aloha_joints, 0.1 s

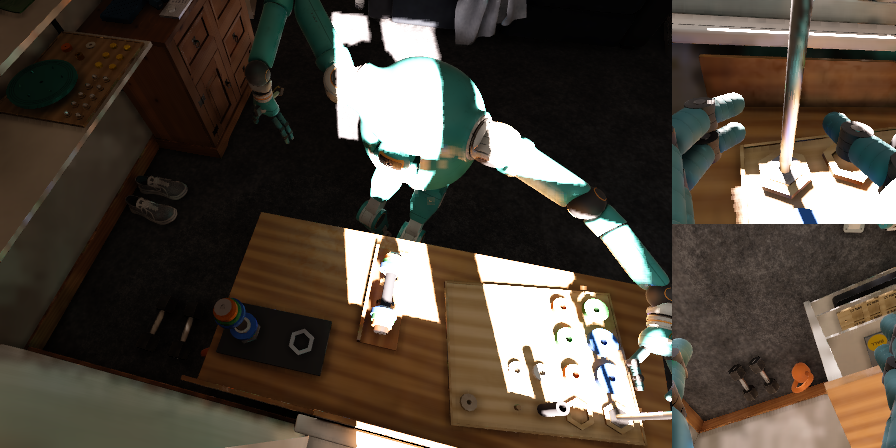R joints 88 146 -77 144 109 -68 -72, 225 -435 190, 0 -1 -100, 0 100 -1, 126, tips 0 -75 146, 12 74 147, -12 74 147. L joints -7 60 47 53 143 -41 4, 346 856 150, 95 26 -18, 27 -96 1, 54, tips 0 36 146, 12 -35 147, -12 -35 147. Torso joints 403. Base. Camera 833 299 1181, -37 -30 -88, -56 82 -4
[-0.119, 1.044, 0.820, 0.919, 2.498, -0.723, 0.075, 0.43, 0.000, 0.036, 0.146, 0.012, -0.035, 0.147, -0.012, -0.035, 0.147, 1.530, 2.554, -1.344, 2.507, 1.902, -1.189, -1.263, 1.00, 0.000, -0.075, 0.146, 0.012, 0.074, 0.147, -0.012, 0.074, 0.147, 0.403, 0.000, 0.000, 0.000]

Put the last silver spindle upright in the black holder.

[-0.109, 1.047, 0.812, 0.919, 2.494, -0.716, 0.079, 0.41, 0.000, 0.034, 0.146, 0.012, -0.033, 0.147, -0.012, -0.033, 0.147, 1.530, 2.553, -1.343, 2.507, 1.902, -1.189, -1.262, 1.00, 0.000, -0.075, 0.146, 0.012, 0.074, 0.147, -0.012, 0.074, 0.147, 0.403, 0.000, 0.000, 0.000]
